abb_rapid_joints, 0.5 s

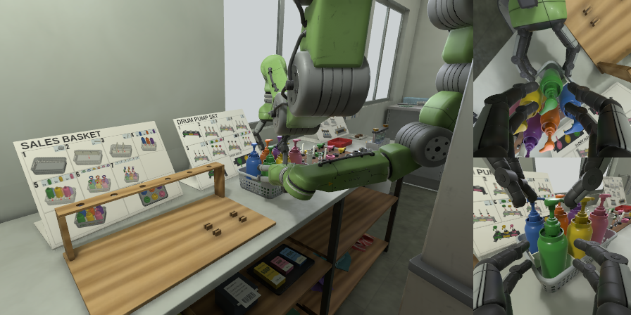R joints -62 -16 31 63 74 93 -18, 464 5 949, 92 -31 -24, -32 -95 0, 68, tips 18 -42 146, 18 42 146, -18 42 147, -18 -42 147. L joints -26 2 53 61 114 155 21, 489 -1 1034, 0 1 -100, 49 87 1, 44, tips 18 31 146, 18 -29 146, -18 -30 146, -18 29 146. Torso joints 840. Base. Camera -221 522 1276, 84 -45 -31, -48 -88 0
T_ROB_R: MoveAbsJ [-61.7,-16.4,30.7,63.3,74.0,93.3,-17.9], vmax, fine, tool0;
T_ROB_R: g_MoveTo 67.9;
T_ROB_R: Set_thumb [18.1,-42.1,146.1];
T_ROB_R: Set_index [18.4,41.8,146.3];
T_ROB_R: Set_middle [-18.4,42.1,146.5];
T_ROB_R: Set_ring [-18.4,-42.2,146.6];
T_ROB_L: MoveAbsJ [-26.2,1.6,52.6,61.0,113.8,154.6,21.1], vmax, fine, tool0;
T_ROB_L: g_MoveTo 43.8;
T_ROB_L: Set_thumb [18.3,30.8,146.0];
T_ROB_L: Set_index [18.4,-29.0,145.6];
T_ROB_L: Set_middle [-18.4,-29.9,145.7];
T_ROB_L: Set_ring [-18.4,29.3,145.9];
Set_torso [840.5];
Set_base [0.0,0.0,0.0];

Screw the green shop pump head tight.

T_ROB_R: MoveAbsJ [-61.6,-17.1,32.2,62.5,74.0,93.3,-17.8], vmax, fine, tool0;
T_ROB_R: g_MoveTo 68.2;
T_ROB_R: Set_thumb [18.1,-42.0,146.1];
T_ROB_R: Set_index [18.4,42.0,146.3];
T_ROB_R: Set_middle [-18.4,42.2,146.5];
T_ROB_R: Set_ring [-18.4,-41.9,146.6];
T_ROB_L: MoveAbsJ [-26.2,1.8,46.4,62.1,123.9,142.7,31.0], vmax, fine, tool0;
T_ROB_L: g_MoveTo 31.3;
T_ROB_L: Set_thumb [18.3,27.2,146.4];
T_ROB_L: Set_index [18.4,-26.0,146.2];
T_ROB_L: Set_middle [-18.4,-26.0,146.3];
T_ROB_L: Set_ring [-18.4,26.0,146.4];
Set_torso [839.2];
